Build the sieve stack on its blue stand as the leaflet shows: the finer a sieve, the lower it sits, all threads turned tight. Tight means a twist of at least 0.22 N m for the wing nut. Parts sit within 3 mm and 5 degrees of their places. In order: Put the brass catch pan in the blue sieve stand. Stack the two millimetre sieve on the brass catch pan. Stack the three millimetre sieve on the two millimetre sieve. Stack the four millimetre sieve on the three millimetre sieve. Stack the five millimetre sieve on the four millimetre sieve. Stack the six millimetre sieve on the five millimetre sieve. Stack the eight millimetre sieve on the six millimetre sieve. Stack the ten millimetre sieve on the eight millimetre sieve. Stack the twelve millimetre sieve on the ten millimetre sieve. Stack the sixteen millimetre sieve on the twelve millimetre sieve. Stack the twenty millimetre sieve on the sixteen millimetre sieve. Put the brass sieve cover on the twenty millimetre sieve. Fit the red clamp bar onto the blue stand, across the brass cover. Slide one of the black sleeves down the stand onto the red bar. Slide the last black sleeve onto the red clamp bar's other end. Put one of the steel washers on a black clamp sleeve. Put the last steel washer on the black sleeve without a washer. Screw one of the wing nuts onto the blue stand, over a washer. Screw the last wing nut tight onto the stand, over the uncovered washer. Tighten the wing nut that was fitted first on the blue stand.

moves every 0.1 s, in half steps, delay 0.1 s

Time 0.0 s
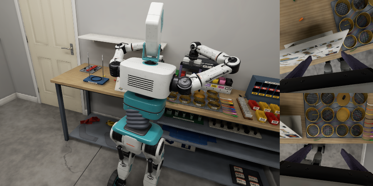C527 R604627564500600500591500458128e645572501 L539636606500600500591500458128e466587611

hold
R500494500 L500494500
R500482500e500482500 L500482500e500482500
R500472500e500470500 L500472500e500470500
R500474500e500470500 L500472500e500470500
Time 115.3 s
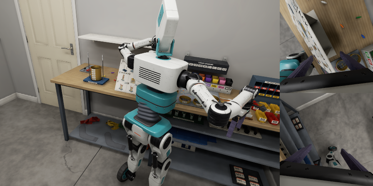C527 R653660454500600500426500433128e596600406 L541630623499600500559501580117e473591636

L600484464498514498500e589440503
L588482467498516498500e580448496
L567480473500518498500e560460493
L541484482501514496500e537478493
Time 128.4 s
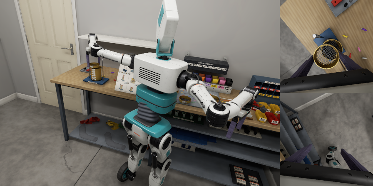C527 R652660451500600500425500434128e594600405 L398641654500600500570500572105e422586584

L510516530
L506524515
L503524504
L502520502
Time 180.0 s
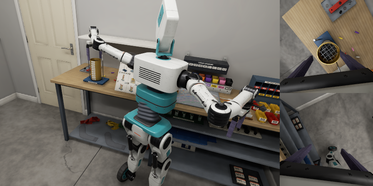C527 R654660454500600500426500433128e596600406 L398626654499600500570500572117e425575587

L493496396500502498500
L534502424498512498500e486508415
L576504463498522500500
L609508504498530500500
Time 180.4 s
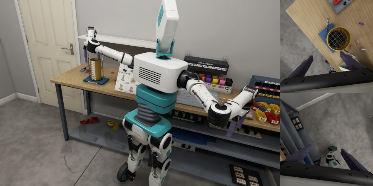C527 R653660453500600500426500433128e596600406 L401625635500600501574500568117e421574566

L627512531498532498500
L632524550498532498500
L626534561498530500500
L619544572500528498500
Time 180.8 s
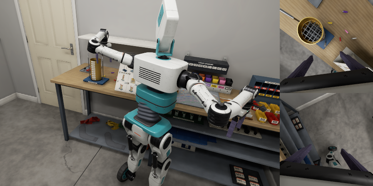C527 R653660454500600500426500433128e596600406 L428629643499600500587501549117e421575567

L612550579500528498500
L612548577500528498500e521532602
L617538570500526498500e527542601
L628516549502522498500e533542592
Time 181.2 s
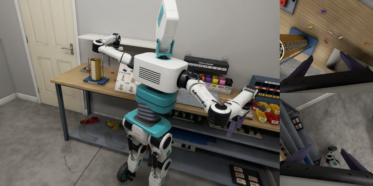C527 R653660454500600500426500433128e596600406 L456640661500600499596501527117e426582593

L638496527502518500500e540544587
L640480509502514500500
L632472497
L594476494500502498500
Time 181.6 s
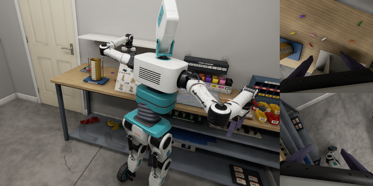C527 R653660454500600500426500433128e596600406 L485637664499600500598501518117e436593612

L557482494
L539486494
L537488495e523508524
L539490496
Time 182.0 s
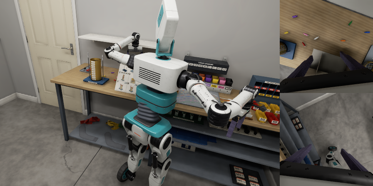C527 R653660454500600500426500433128e596600406 L496633662500600500598500518117e444598620

L539488494
L541486494
L560478489
Re500500498 L581470484e546462531
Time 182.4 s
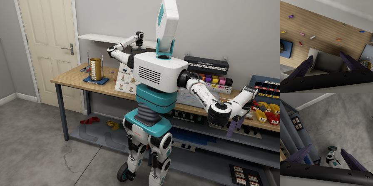C527 R653660454500600500426500433128e596599406 L504631661500600500598500518117e448597623

L594462482e556454533
L609454476e575454537
L622450470e590450536
L631452465e597434527
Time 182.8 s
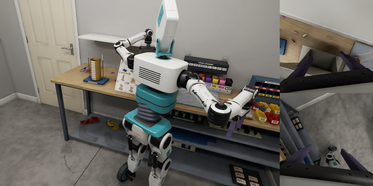C527 R653660454500600500426500433128e595600406 L530621655500600500598500517117e466585633

L633458461500502498500e596414510
L633472459500502498500e597418500
L630488457e604444497
L626510454
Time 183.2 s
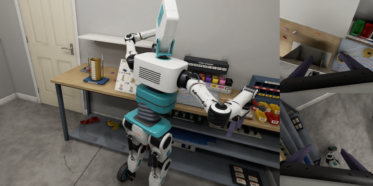C527 R653660454500600500426500433128e596600406 L559614646499600500599501517117e489569634

L614530452500498498500
L589542459500492498500
L564548467500484498500
L547552473498474498500
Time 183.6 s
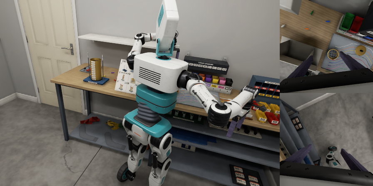C527 R654660454500600500426500433128e596600406 L577620638499600500598501521117e504569633

L540554474498466498500
L536560473500462498500
L532566472500462498500e520516501
L526576474500462498500e520522503
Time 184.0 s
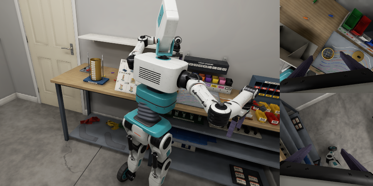C527 R653660454500600500426500433128e596600406 L586633632499600500589501546117e511572633

L522580473500462498500e521534505
L518588472500464500500
L514592474500464500500
L510598473500462500500
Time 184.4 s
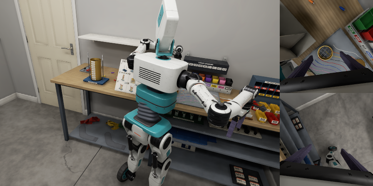C527 R653660454500600500426500433128e596600406 L591651626499600500573500569117e516579634

L506598475500464498500
L503586480500472498500
L500564486500480498500
L499534492500490500500
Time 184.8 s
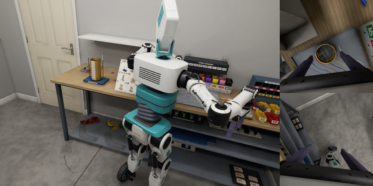C527 R653660454500600500426500433128e596600406 L592671621500600500554500584117e519587635

hold
hold
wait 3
L500498502
hold
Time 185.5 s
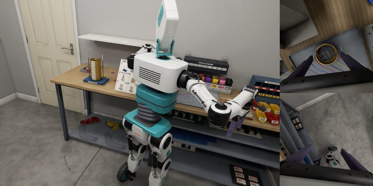C527 R653660454500600500426500433128e596600406 L592673621500600500552500585117e520589635

hold
L500502500
L500516498
L502532498
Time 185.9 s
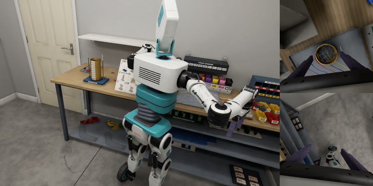C527 R653660454500600500426500433128e596600406 L592675621500600500552500585117e520590635

L502538498
L500536498
L500522500
hold
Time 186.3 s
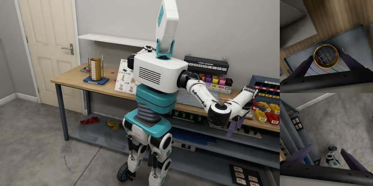C527 R653660454500600500426500433128e596600406 L592681621499600500552500585117e521593635

hold
L500500500500502500476
hold
hold
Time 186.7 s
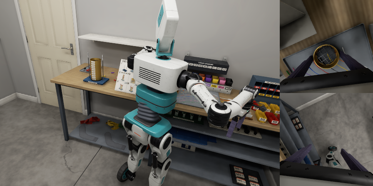C527 R653660454500600500426500433128e596600406 L592682621500600500553500585117e521594635

hold
hold
hold
L500496500
L500478500
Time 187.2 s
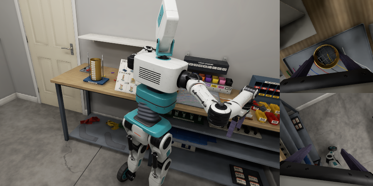C527 R653660454500600500426500433128e596600406 L592682621500600500553500585105e521594635

L500456500
L500446498
L500450500e494470499
L500470500e494478499
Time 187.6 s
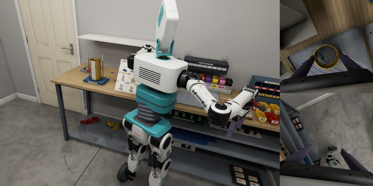C527 R653660454500600500426500433128e596600406 L592673621500600500553500585105e520588635

hold
hold
L500498500
L500494500
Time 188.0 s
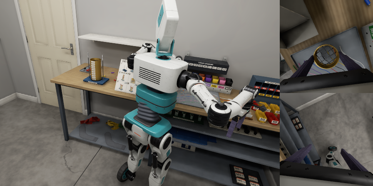C527 R653660454500600500426500433128e596600406 L592670621500600500553500585105e520587635

L499472506500506500500
L498446512500512500500
L493418517500520500500
L489402521500526500500
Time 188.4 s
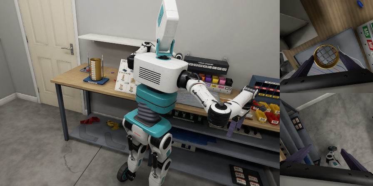C527 R653660454500600500426500433128e596600406 L591659623500600500560500580105e518583635

L482396526500528500500
L476396527500530500500
L469398530500532500500
L463402533500534502500e468462495
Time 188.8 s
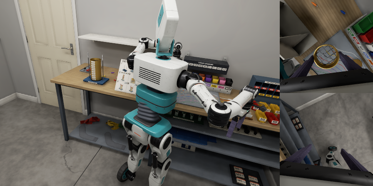C527 R653660454500600500426500433128e596600406 L587639628501600500575499566105e513577634

L454410536500536502500e462468496
L446418536500536500500e456474497
L436432539500534500500
L427442542500532502500
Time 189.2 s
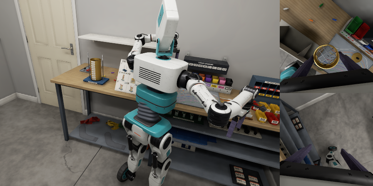C527 R653660454500600500426500433128e596600406 L576620636501600500590499544105e504570634

L417454542500526502500e434486496
L409466543500520502500e422486492
L402480544500518500500e417492490
L399492542500518500500e415502487
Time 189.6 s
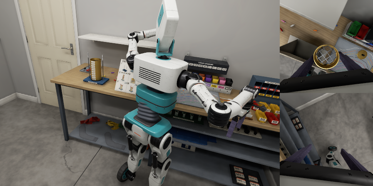C527 R653660454500600500426500433128e596600406 L555611646501600500597500525105e485567633

L399504540500516502500e421520490
L399514540502514502500e425532491
L399522538502514502500e425536487
L400528536500514502500e428538483
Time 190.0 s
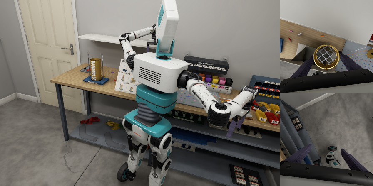C527 R653660454500600500426500433128e596600406 L533614655500600500599500513105e467573630

L400534534500512502500
L402536534500512500500
L404538532500512500500
L402538532500512502500
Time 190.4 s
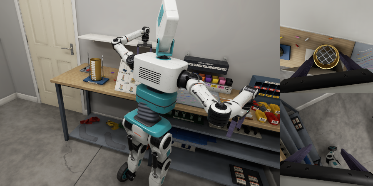C527 R653660454500600500426500433128e596600406 L514621661501600500600499505105e456581626

L403538530502512502500
L401538528502514500500
L399536523500514500500
L400536522500514502500
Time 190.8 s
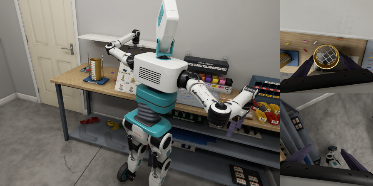C527 R653660454500600500426500433128e596600406 L492629668501600500600499495105e444590620

L398532519500516502500
L396530517502518502500
L394526508502516500500
L393520500500510500500
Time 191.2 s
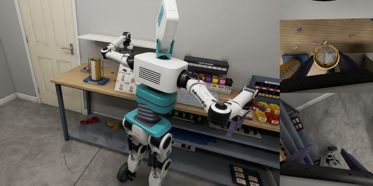C527 R653660454500600500426500433128e596600406 L469636672500600500598500483105e436597612

L395510486500492502500
L403500473500476502500e469512453
L427486459500472502500e466490446
L451474448500474502500e467476447
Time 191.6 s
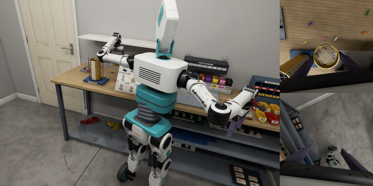C527 R653660454500600500426500433128e596600406 L447638668501600500600499491105e430602603

Re502498500 L466466444500476502500e470470445
Re502500500 L474454431500474500500e471460435
L478444416498470500500e473448423
L475442411498466500500e476446414
